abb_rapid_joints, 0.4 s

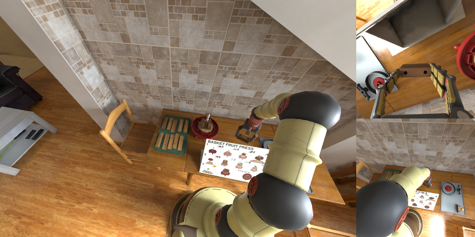R joints 24 19 34 89 -8 36 13, 556 -256 932, 1 -9 -100, 51 86 -7, 87. Torso joints 265. Base. Camera 53 195 1749, 61 6 -79, 9 -100 0
MoveAbsJ [23.9,19.0,34.0,88.6,-7.8,35.7,13.1], vmax, fine, tool0;
g_MoveTo 86.8;
Set_torso [264.6];
Set_base [0.0,0.0,0.0];

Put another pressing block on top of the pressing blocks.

MoveAbsJ [12.1,19.3,32.0,87.3,-5.0,41.3,9.4], vmax, fine, tool0;
g_MoveTo 77.3;
